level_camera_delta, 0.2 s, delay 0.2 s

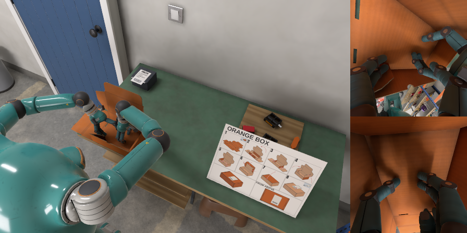R -253 1140 757, -10 100 -1, -47 -5 -88, 35, tips 0 -26 145, 12 26 146, -12 26 147. L -321 1099 753, 47 85 -23, 86 -50 -7, 90, tips 0 54 146, 12 -53 147, -12 -52 147. Base. Camera 1161, 1 79 62, 100 -1 0

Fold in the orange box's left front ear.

R501508500498500501511t500488503i500500500m500499499 L474498530503505489501t500500500i500500500m500499499 B500500500
